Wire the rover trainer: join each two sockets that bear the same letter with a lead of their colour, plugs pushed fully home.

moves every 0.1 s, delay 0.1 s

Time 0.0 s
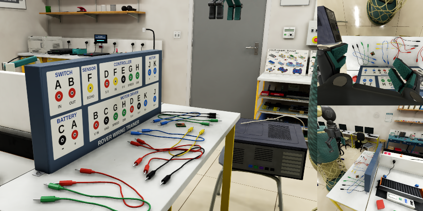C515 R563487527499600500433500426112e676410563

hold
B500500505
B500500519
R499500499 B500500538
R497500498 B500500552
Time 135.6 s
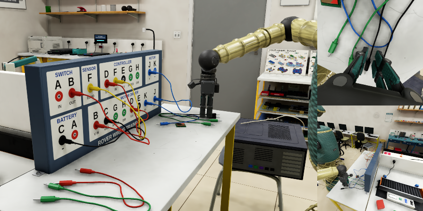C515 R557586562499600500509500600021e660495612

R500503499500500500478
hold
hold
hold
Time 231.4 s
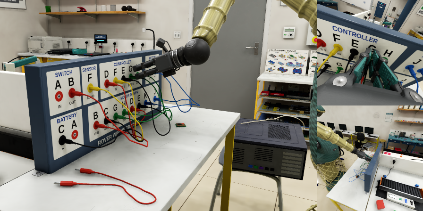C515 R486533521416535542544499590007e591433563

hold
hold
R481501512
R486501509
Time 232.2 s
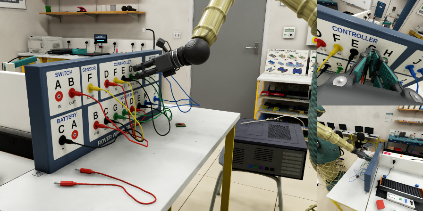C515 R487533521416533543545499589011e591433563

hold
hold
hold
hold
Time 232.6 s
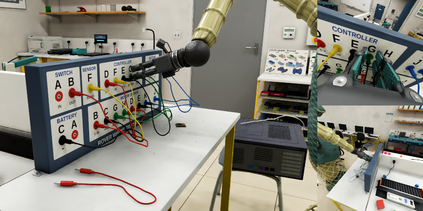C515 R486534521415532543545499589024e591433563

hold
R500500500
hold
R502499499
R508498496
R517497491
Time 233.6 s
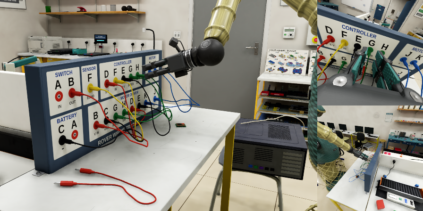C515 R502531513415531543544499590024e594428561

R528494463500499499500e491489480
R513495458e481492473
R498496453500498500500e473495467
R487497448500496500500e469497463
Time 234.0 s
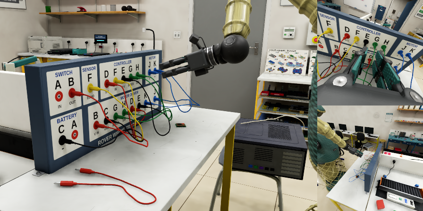C515 R512528497415532541543499590024e587424550

R482498447500496500500e469499462
R482498447500496500500e470501461
R481498446500496500500e472502462
R480497446500496500500e474503463
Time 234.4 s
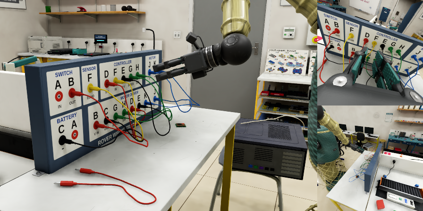C515 R504527474413532537538498592024e574424532

R477498448500496500500e477504464
R474498450500495500500e479505466
R471500453499495500500e480508469
R467500455499495500514e481510470
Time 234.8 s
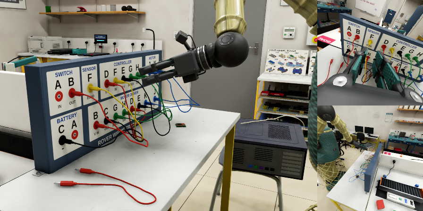C515 R494526452411532532533498594024e565427517

R463501457500495500500
R461500459500495501500
R460501461500496501500
R461502463500496500500e484514473
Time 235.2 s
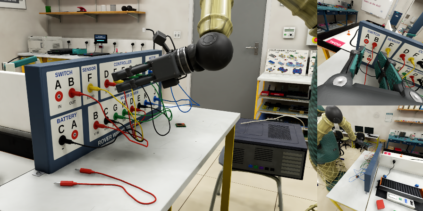C515 R478527433409532526527498596038e556433504

R464503465500495500500e486513475
R468505470e487515478
R474515479500497501500e486519482
R481527487e484523486
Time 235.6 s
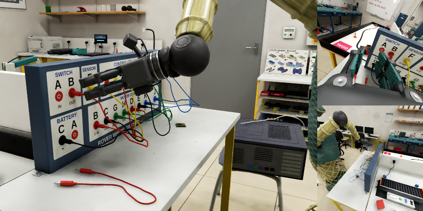C515 R463529418408532522523498597038e550440493

R487539495e483527490
R492547500500499500500e482532491
R494552502e483533492
R494551502e483534491
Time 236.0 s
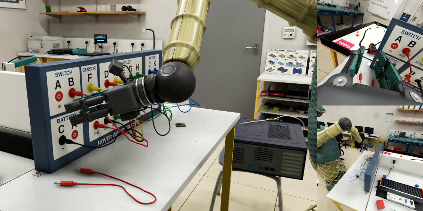C515 R457547416407532521521498598038e542453488

R494550502e485534491
R495548501e486536493
R496541501e486542508
R496532501e486548520
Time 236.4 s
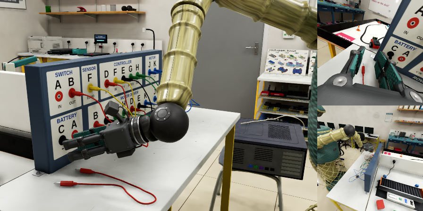C515 R455568417407531521521498598038e536470487

R497522502e490540519
R499513501e495525513
R500505499e498512506
Re500502502
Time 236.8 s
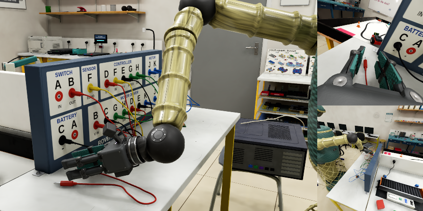C515 R454577417407532521521498598038e533482493

hold
hold
R498501500500497500483e500504510
R495504501500493500500e500509518
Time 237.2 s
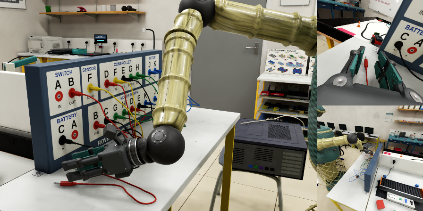C515 R453577417407532520520498598037e533482494

R491508502499489500500e500516525
R490510502499487500500e501513525
R493510502500490500500
R496510500500494500500
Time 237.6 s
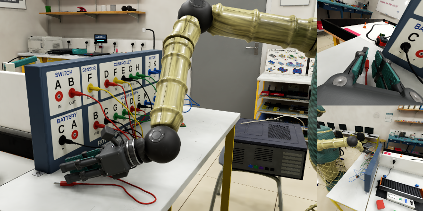C515 R450580418405532506505498600021e533487503

R498508500500497500500
R499504501
hold
R501500499
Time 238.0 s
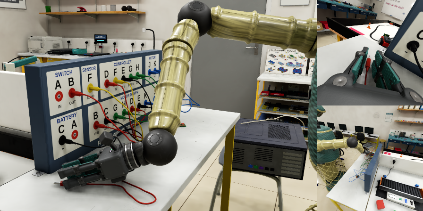C515 R449583418405532502501498600021e533489504

R501500499500500500479
hold
hold
hold
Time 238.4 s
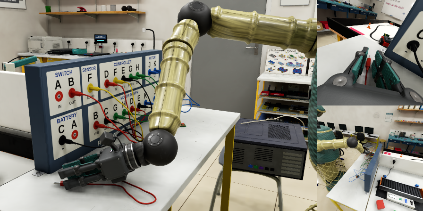C515 R449583418405532502501498600021e533489504

hold
hold
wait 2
R500498500
R501494500
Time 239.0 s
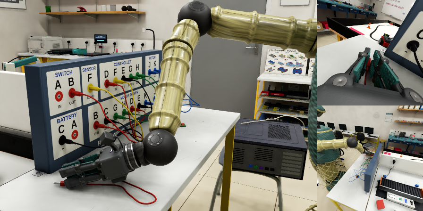C515 R449583418405532502501498600011e533488504

R506488500
R513482499500501500500
R518475496500502500500
R520470490500504500500e504477494
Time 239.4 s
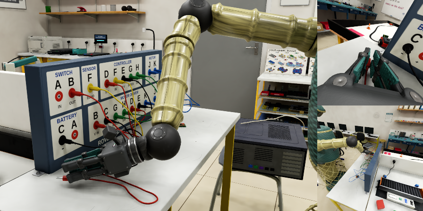C515 R453577417405532503502498600011e534483505

R518463486500507500500e503476485
R516456482500510500500e503475481
R514451485501512500500e504474481
R512449494501513500500e506474485
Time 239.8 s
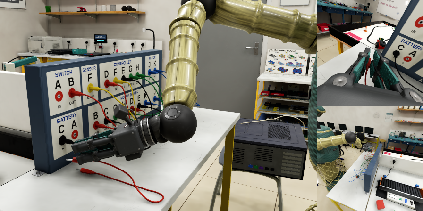C515 R461560411406532513513499599011e536472499

R511449506500514501500e508474495
R510452519500514501500e510474505
R508459528500513500500e511476512
R505464534500512500500
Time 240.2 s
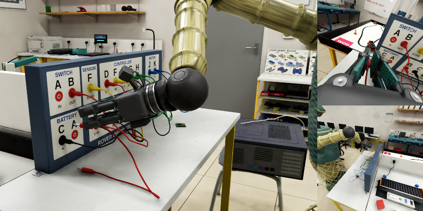C515 R466539416410532531532499595011e540461500

R499474534500509500500
R490484532500507500500
R481495527500505500500
R471504522501503501500
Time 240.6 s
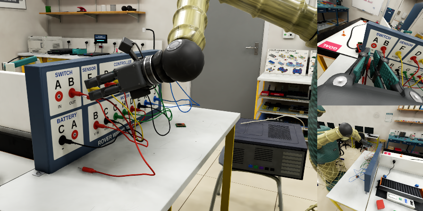C515 R464529430415532542544499590011e543457508

R469508517
R473508514
R481506510
R490503506
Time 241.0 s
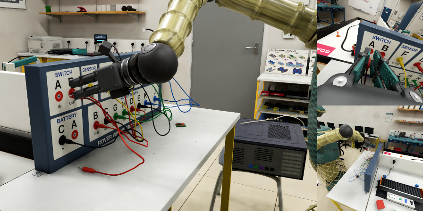C515 R452533437416531544545498589011e542461510

R495501502
hold
hold
hold
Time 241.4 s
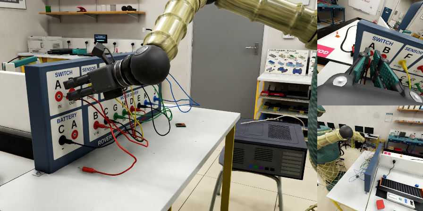C515 R450533438415531543545498589011e542462510

hold
R499501501
R497501501500499500500
R495501502
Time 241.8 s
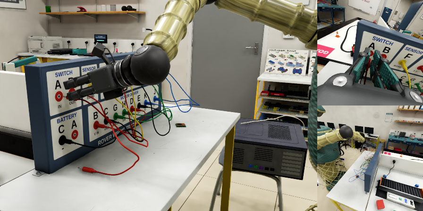C515 R449533438415531543545498589011e542462510

R493500503499499499500
R492500504
R492499504500499500500
R495500503
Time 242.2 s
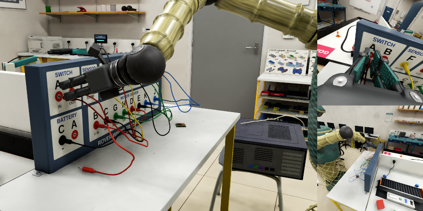C515 R446534439415532542544499590011e542463512

R497500501
hold
hold
R500500501
R502500502
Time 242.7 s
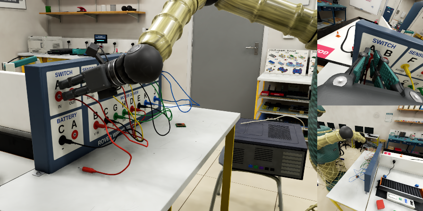C515 R446533440415532542543498590011e542463512

hold
hold
hold
hold
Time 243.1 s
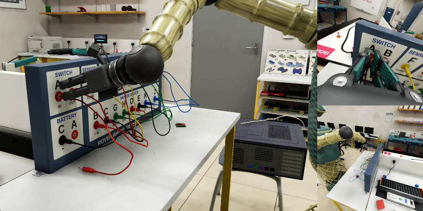C515 R446534440414532541542499591011e542463513

R495500502
R490500504
hold
R495500502500501501510
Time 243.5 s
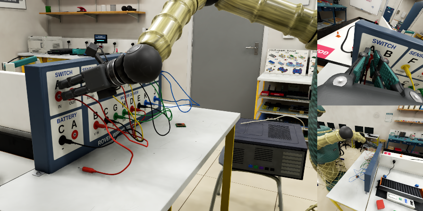C515 R444533441415533541543498590011e542463513

R497500501500500501505e500497496
Re500497497
hold
hold
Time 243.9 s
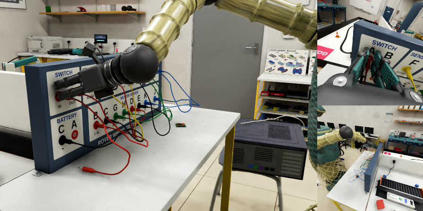C515 R443534441415532542543499590017e542462512

R505499497500501500500
R509499495
R511499494500501500500
R509500496
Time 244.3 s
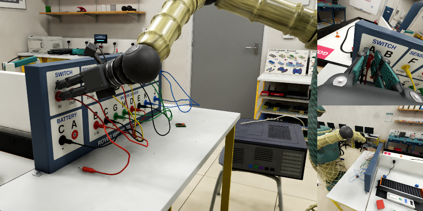C515 R446533440415532542544499590017e542462511

R505500498500501500500
R502500499
hold
R500500500500500500491
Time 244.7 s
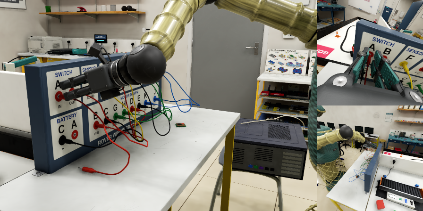C515 R448533439416532543545499589017e542462510

hold
hold
hold
hold
hold
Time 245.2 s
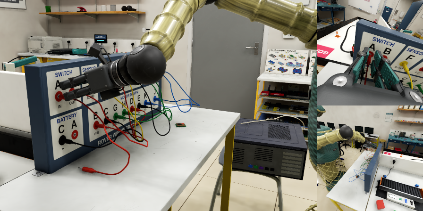C515 R448533439416532543545499589012e542462510

hold
hold
hold
R497500502
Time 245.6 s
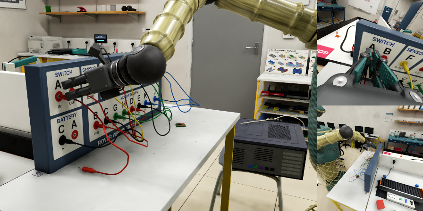C515 R448533439416532543545499589006e542462510

R494500504
R489500508
R484501511
R482501513
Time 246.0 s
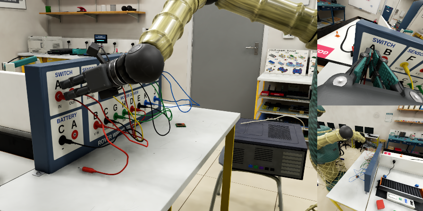C515 R446533439416533543545499589007e542462511

R478501515
R479502514
R479502514
hold
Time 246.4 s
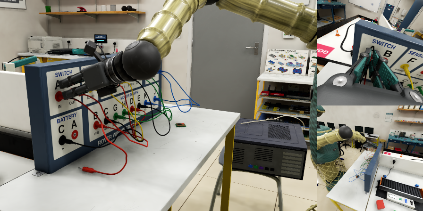C515 R445533440416535542544498590007e542463512

R481502513
R486502509
R492502505
R497502502
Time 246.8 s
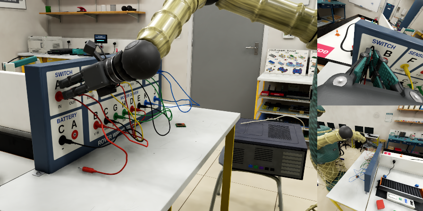C515 R445533440416535542545499589007e542462512

R500502500502500503517
R500501500
R500501500
R500500498
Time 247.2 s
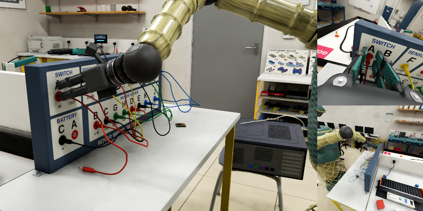C515 R445533440416532543545498589024e542462511

R501500498500500501500
hold
hold
hold
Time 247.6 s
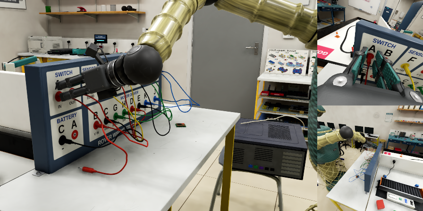C515 R446534439415532543545499589024e542463511

R500499501
R501499500
R507499497
R516498492
R529495485
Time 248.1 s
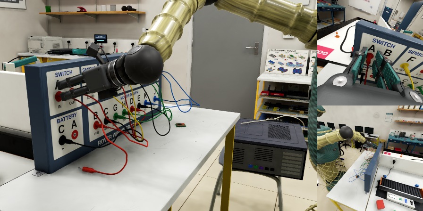C515 R448533439415532543545499589024e542462511

R541493480e503487491
R547493477
R547493476
R547496476
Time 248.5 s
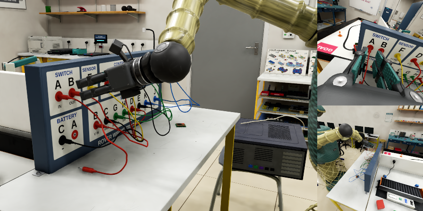C515 R465530430415532542544499590024e543457507

R547501478
R544512483500498500500e498500486
R538525489500496500514
R530538497500495499500
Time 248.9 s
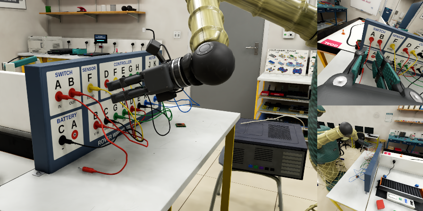C515 R485533422414531540542499591025e542457502

R522546502501495499500
R517548505501494500500
R515547505500494500500e492520496
R508540506499495500500e493519499
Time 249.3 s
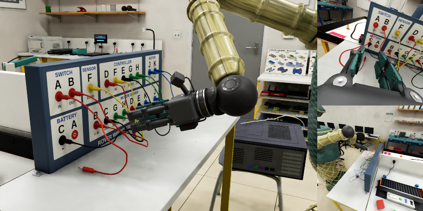C515 R494553423411531533534498594038e538466500

R498533507500496500500e494518502
R483527509e496514505
R470522511500499499500e498511507
R461517512e499509509
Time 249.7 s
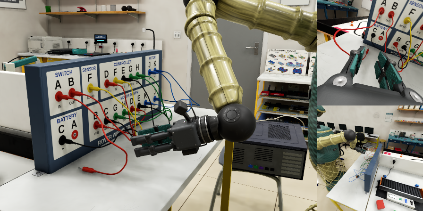C515 R490567426409531529529498596038e536473502

R457515513e499509509
R457514513e499509508
R460513512e499509507
R467511509e499508505
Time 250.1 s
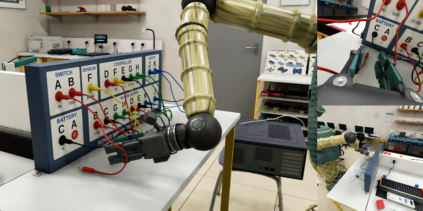C515 R472574432410532529530498596038e536477504

R475508507e499507503
R485504504
R492502502
hold
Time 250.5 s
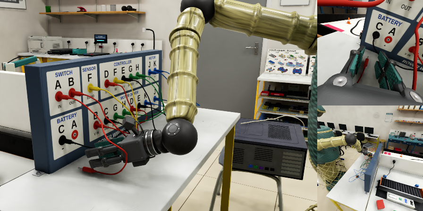C515 R463577434410532528529498596038e535480505

R499500500
hold
hold
R498501500500501500483
R495504500500503500500
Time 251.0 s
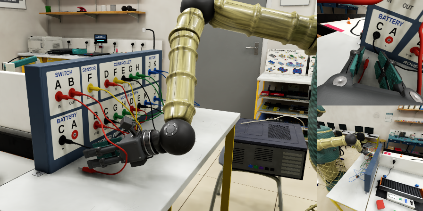C515 R462577435410532528529498596038e535480505

R492508500500505501500
R491511500500506501500
R493512500500505500500e496517497
R496509501500503500500e497518502
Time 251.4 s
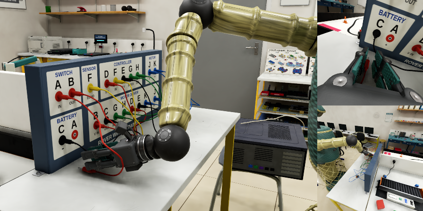C515 R459581435412531535536498593021e533486502

R499506501e498517506
R500503500e500512510
Re500508506
hold
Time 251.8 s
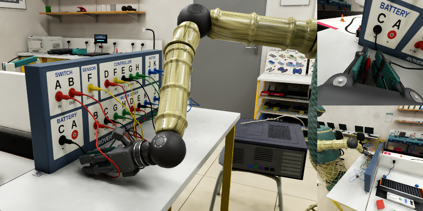C515 R458583435412531536538498593021e533492505

hold
R500500500500500500478
hold
hold
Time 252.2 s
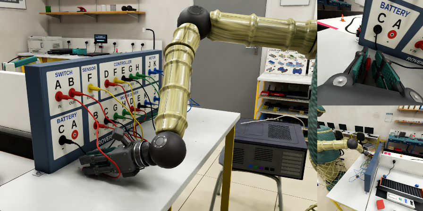C515 R458583435412531537538498593014e533492505

hold
R501499499
R502496499
R505491498
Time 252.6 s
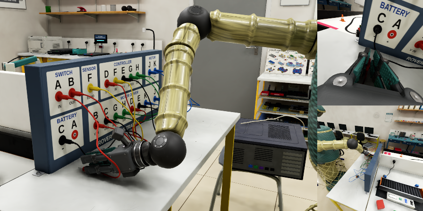C515 R458583435412531536538498593011e533492505

R517484494
R530479490
R535474493500502500500
R530471501500503500500e505479504
